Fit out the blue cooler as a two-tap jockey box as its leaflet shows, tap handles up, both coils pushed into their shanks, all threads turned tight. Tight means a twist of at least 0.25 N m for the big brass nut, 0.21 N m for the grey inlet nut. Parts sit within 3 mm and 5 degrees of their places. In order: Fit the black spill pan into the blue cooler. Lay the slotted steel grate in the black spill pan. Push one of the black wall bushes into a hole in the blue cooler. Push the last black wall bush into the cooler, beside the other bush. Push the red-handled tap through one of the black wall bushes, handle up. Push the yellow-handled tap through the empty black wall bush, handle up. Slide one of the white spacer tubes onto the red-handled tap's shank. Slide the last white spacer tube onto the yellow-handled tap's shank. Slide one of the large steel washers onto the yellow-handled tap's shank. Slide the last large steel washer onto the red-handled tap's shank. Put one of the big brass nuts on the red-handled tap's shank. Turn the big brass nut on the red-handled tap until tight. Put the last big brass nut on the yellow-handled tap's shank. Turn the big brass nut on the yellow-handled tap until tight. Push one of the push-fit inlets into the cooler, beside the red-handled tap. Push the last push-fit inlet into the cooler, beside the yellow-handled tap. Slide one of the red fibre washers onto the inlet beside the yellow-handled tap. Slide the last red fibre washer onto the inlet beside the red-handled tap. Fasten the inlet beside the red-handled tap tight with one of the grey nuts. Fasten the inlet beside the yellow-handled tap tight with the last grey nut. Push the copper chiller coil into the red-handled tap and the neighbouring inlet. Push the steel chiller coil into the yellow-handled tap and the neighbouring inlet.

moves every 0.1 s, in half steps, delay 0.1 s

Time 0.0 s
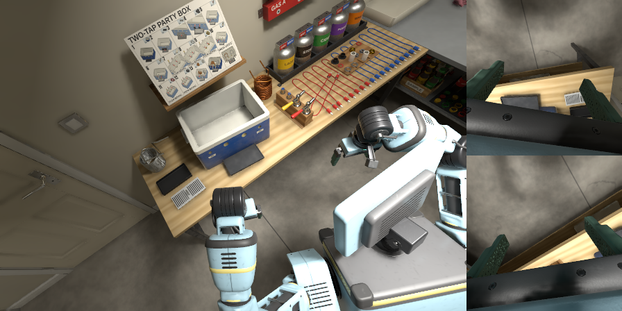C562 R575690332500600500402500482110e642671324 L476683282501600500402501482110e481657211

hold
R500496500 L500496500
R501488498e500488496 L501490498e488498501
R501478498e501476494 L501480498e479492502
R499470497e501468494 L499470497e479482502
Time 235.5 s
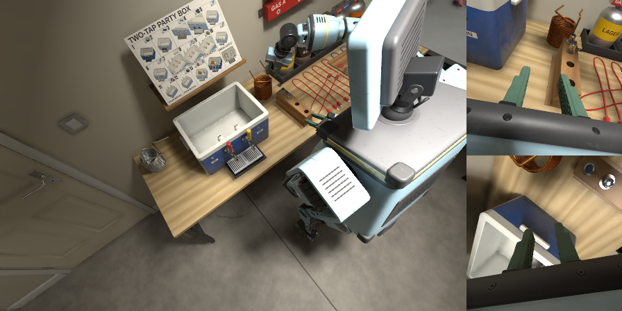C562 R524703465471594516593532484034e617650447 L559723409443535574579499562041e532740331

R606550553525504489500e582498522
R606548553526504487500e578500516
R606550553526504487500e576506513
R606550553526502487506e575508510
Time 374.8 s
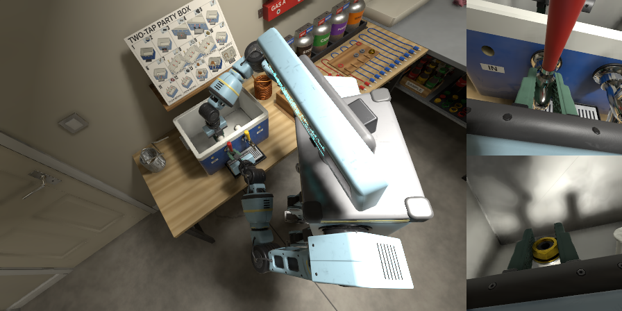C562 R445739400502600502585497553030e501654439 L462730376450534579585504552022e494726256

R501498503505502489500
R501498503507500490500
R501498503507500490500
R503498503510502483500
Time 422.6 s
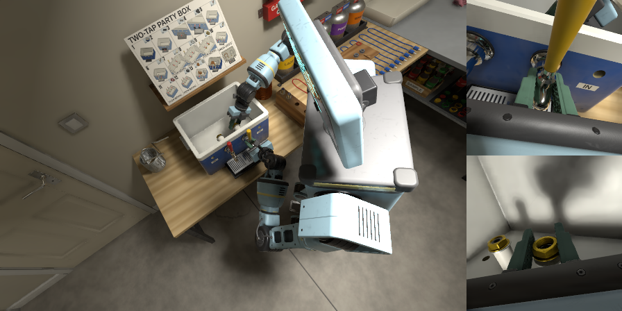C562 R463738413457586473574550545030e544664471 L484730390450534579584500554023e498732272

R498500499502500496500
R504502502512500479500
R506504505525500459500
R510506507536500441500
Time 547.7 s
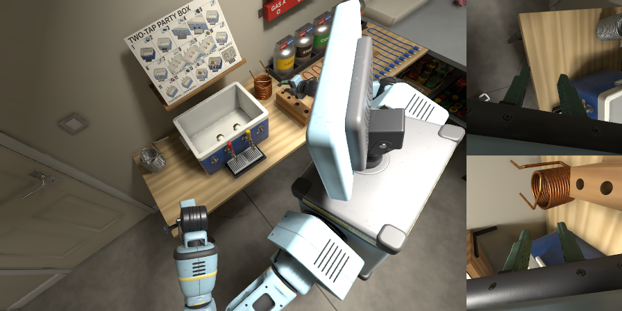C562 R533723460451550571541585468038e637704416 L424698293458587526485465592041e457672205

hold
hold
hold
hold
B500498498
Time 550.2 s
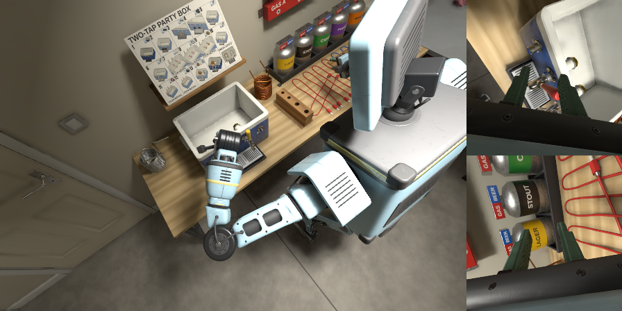C562 R602724493473549583532586460038e689706423 L454698359466587536509465593041e462672266

hold
hold
R501502503501500498503
R514516517500496485500
R529532537502492468500
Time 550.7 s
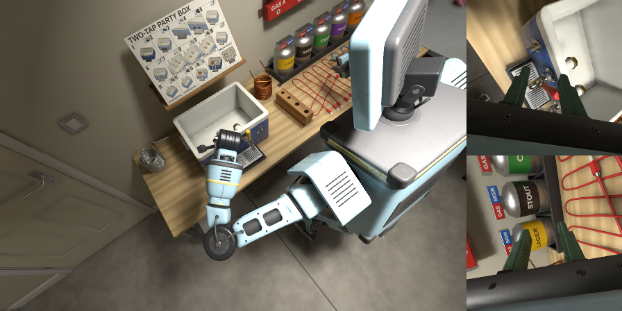C562 R604725494474550583536584460041e690706423 L454698359466587536509465593041e463672266

R543546555504488453500
R552556565506486443505
R558560570506484439500
R558558570506484439503
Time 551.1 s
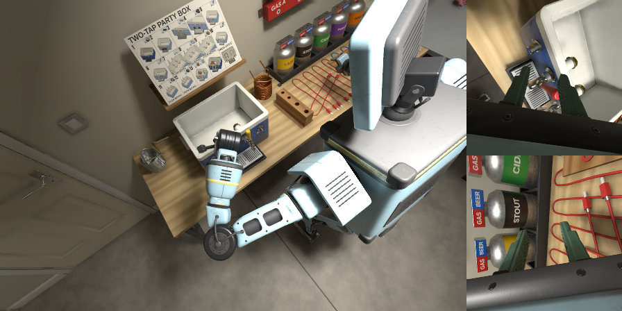C562 R612735506485555582566568467046e689702427 L454698359466587536509465593041e463672266

R557558572506484439500
R555558571504486438504
R555558571504486438500
R552554568505484441500
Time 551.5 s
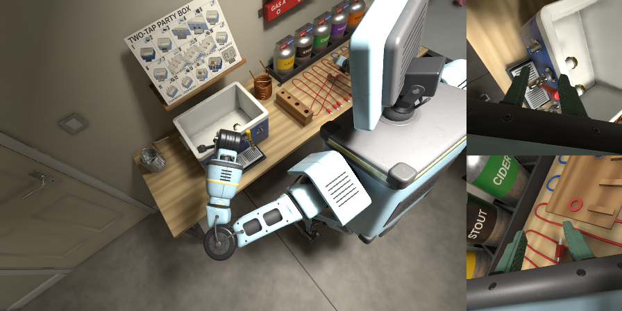C562 R625747522501555584592532478053e683702431 L454698359466587536509465593041e463672266

R543544555505488452500
R531530538505492465500
R515516520502496481500
hold
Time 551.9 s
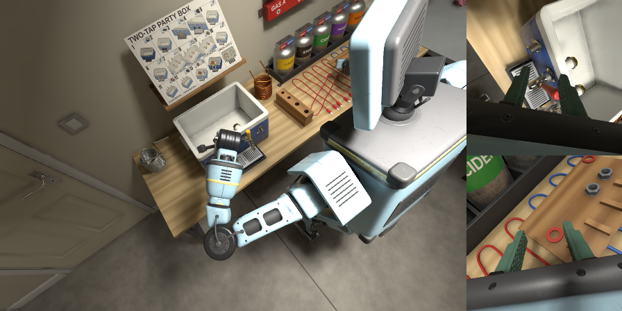C562 R634756533512550586599501486053e677704433 L454698359466587536509465593041e463672266

hold
hold
R509524515501500503497
R514546531501500503494
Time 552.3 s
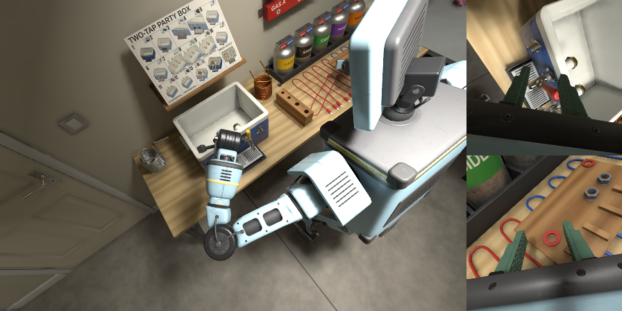C562 R635758534512550586599500486050e676705433 L454698359466587536510465593041e463672266

R510552527
R501540516
R499524506
hold
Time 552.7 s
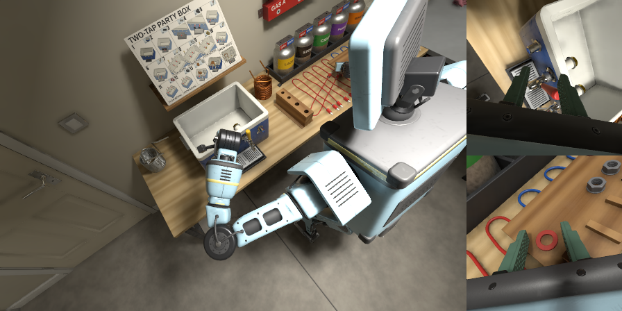C562 R636767538511550586599501486047e670708433 L454698359466587536509465593041e463672266

hold
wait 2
R500504500
R500506500501498498500
R500508500
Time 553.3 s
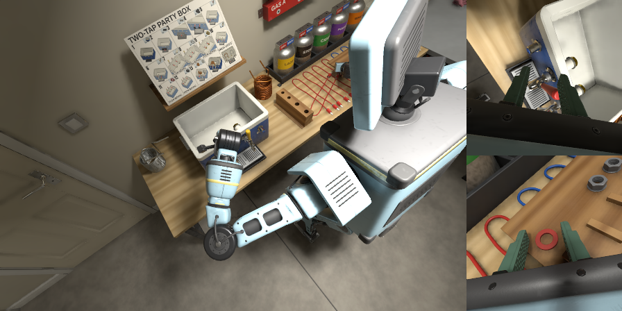C562 R636767538511550586599500487047e670709433 L454698359466587536509465593041e463672266

R500508500
R500508500
R500500500
hold
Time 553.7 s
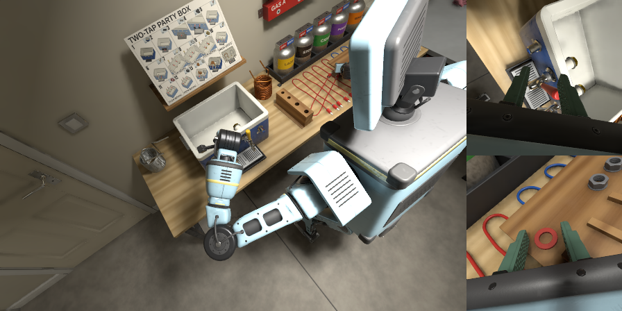C562 R636768538511549586599500487047e669709433 L454698359466587536509465593041e463672266

R500500500
hold
hold
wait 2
R500498500498500499460
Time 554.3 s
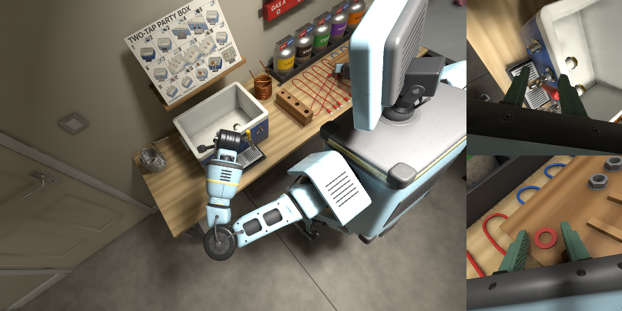C562 R636768538511550586599500487047e669709433 L454698359466587536509465593041e463672266

R500498500498500499460
R500500500500500500460
R500500500500500500466
hold
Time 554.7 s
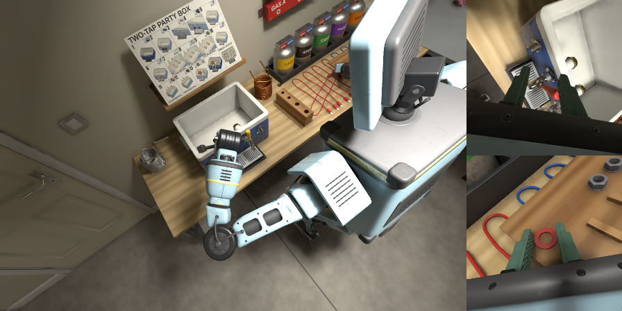C562 R636768538511550586599500487033e670709433 L454698359466587536509465593041e463672266

hold
R500492500 L542500524511492481500
R500482500 L587502546522486462500
R500462500 L604502556527484455500
R498442495497502501500 L603500558527484455500
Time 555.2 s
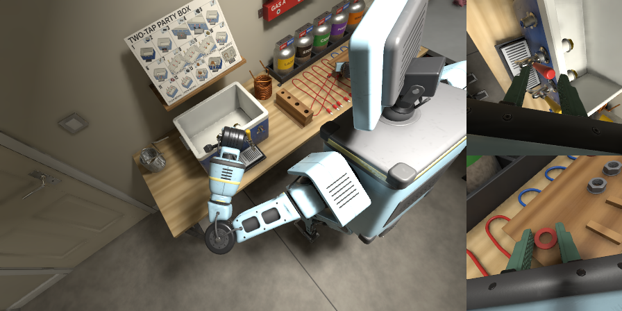C562 R636762538511550586599500487033e672707433 L471698369485587547489451587041e461682273

R493430468489504499500 L603498558525484454500
R487430437480504500500 L595498552524484456500
R483434417474506499500 L559498534515490472500
R482438408472506498500
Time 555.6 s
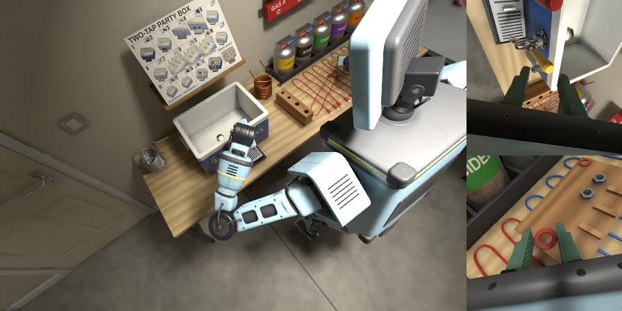C562 R633748526514560579599498484033e682698434 L487697377501582558469445578041e462692283

R480438405470508497500
R480436405470508499500
R479438407470508499500
R482440408470508499500 L500500500
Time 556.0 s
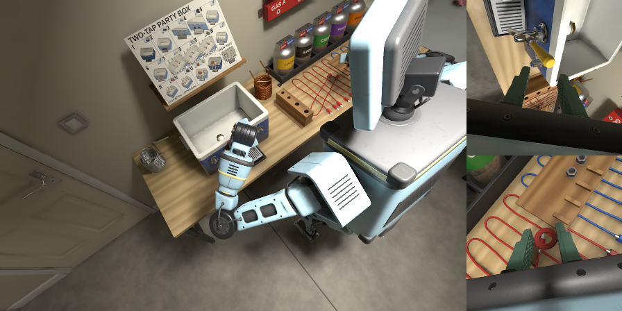C562 R629733504518577562598493480033e686692434 L487697377502582558469445578041e462692284

R484452424474506499500
R487464446481504498500
R494482471
hold
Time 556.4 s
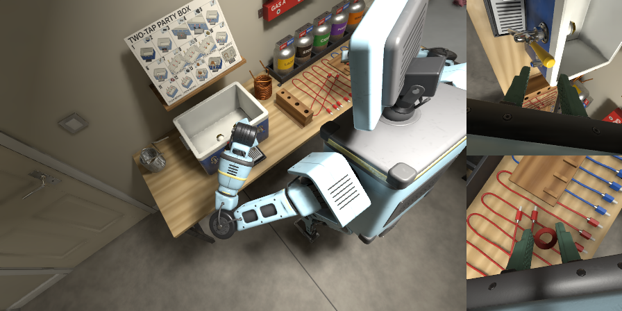C562 R627727494521583553597490478033e686689435 L487697377502582558469445578041e462692284

R500500500
hold
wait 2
B500500503
B502498511
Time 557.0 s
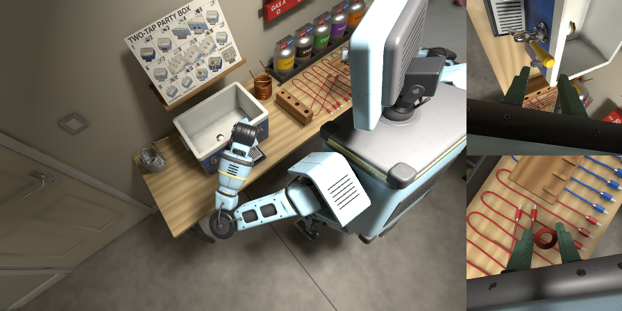C562 R626727494520583553597490479033e685689436 L487697377502582558469445578041e462692283

B504496522
B506493534
B507492545
B509490555
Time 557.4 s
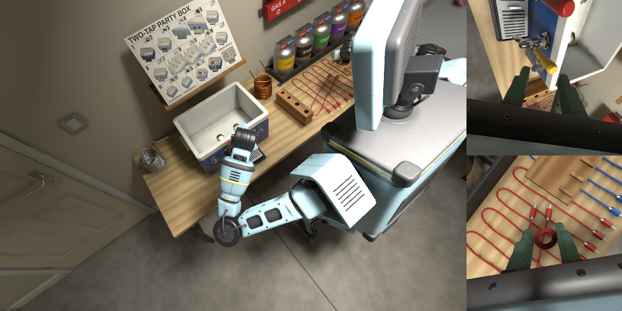C562 R608727500514583554599490490033e676689447 L483697368495582558460445574041e468692274

B510489562
B512487569
B513487573
B513487577
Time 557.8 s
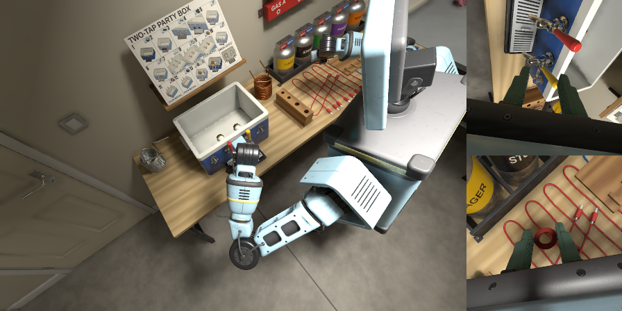C562 R578727506504583556599490508033e652689468 L479697354485581556447445565041e483692257

B513486579
B513486578
B513487576
B512488571
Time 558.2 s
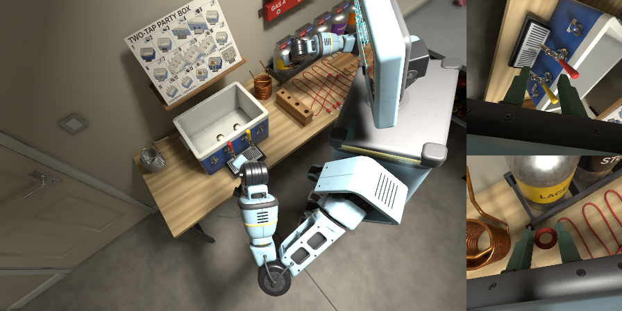C562 R538727506491583556595490531033e619689486 L478697334472581551434445551041e504692241

B511489564
B509490556
B508491548
B506493537
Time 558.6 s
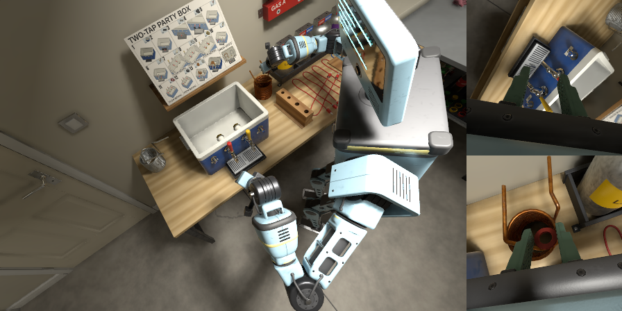C562 R510727499482583553588489547033e592689493 L480697320464581545426445539041e522692232

B504495527
B502497515
hold
hold
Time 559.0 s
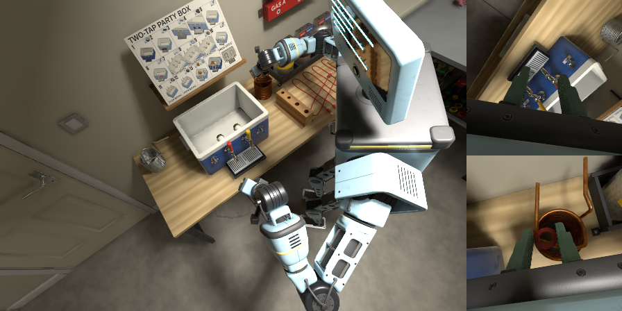C562 R501727496479583552585490551033e584689495 L481697316461582543424445535041e528692231

hold
hold
hold
R493494492500494513500 L495468511510496498500
R485486484501486527500 L487434523521492497500
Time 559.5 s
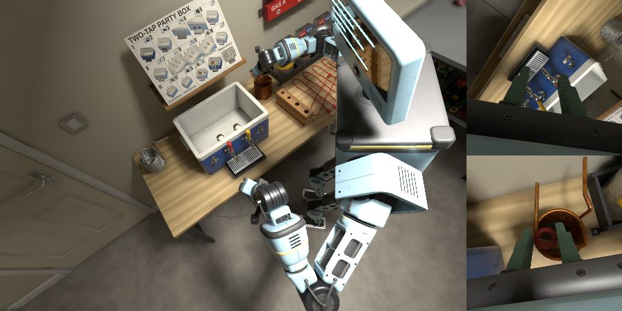C562 R501726496475582552585493553033e586689495 L481695317461581545423445533041e527692231

R480478477501480540500 L482402534531490494500
R475474473500476548500 L479386541536488492500
R475470469501474551500 L480382553539486491500
R476466467500474553500 L487388567542486490500
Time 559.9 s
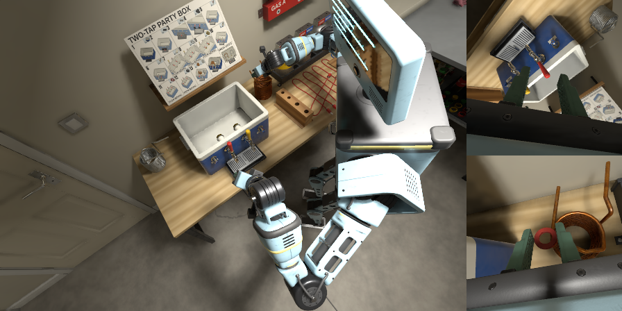C562 R497722491446570547575515564033e597684498 L477675324461571558419444515041e515689241

R476466467500474553500 L502414591542486490500
R476466467501474551500 L517442611539486491500e443508586
R476466465501472551500 L529472623536488492500e451520592
R479464464500472553500 L535494626531490494500e462526593
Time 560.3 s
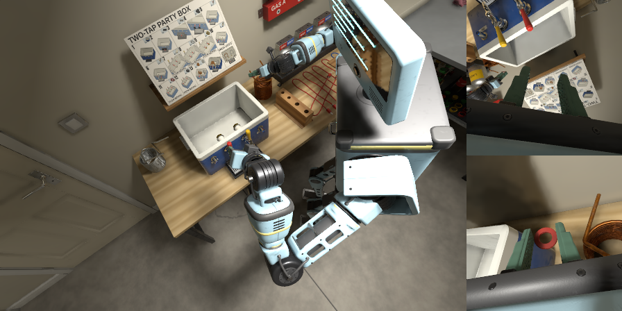C562 R491714483416543534551539576033e606680499 L479658344459555573414449490041e502689258

R482464459501470551500 L540512624527492495500e471532597
R481462450499468550500 L542518620525492494500e481536599
R480464434495464544500e508550486 L543530618525492494500e494550599
R480466418493458534500e504562482 L543542612525492494503
